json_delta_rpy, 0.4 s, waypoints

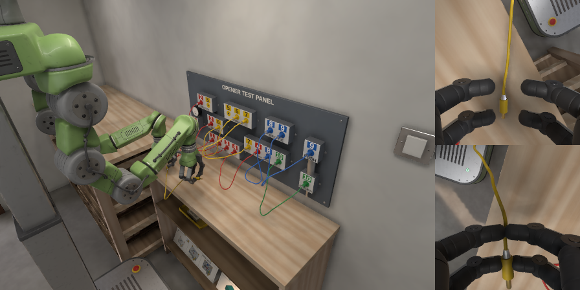R 418 -155 117, 0 0 -100, 94 35 0, 0, tips 19 -9 130, 18 5 131, -18 11 129, -18 -12 129. L 426 107 49, 0 1 -100, -85 52 1, 24, tips 19 20 131, 18 -20 131, -18 -20 131, -18 20 131. Base. Camera -51 -914 805, 54 67 -51, 76 -65 -6

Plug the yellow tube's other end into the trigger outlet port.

{"right": {"thumb": {"thumb_x": 0.0, "thumb_y": 9.8, "thumb_z": -6.4}, "index": {"index_x": 0.0, "index_y": -14.7, "index_z": -10.6}, "middle": {"middle_x": 0.0, "middle_y": -13.1, "middle_z": -7.2}, "ring": {"ring_x": 0.0, "ring_y": 13.7, "ring_z": -7.3}}, "left": {"position": {"x": 13.9, "y": 13.9, "z": -51.2}, "rotation": {"roll": -0.1, "pitch": 0.0, "yaw": -0.5}, "grip": 0.20, "thumb": {"thumb_x": 0.0, "thumb_y": 0.1, "thumb_z": 0.0}, "index": {"index_x": 0.0, "index_y": 0.1, "index_z": -0.1}, "middle": {"middle_x": 0.0, "middle_y": -0.1, "middle_z": -0.1}, "ring": {"ring_x": 0.0, "ring_y": -0.1, "ring_z": -0.1}}}
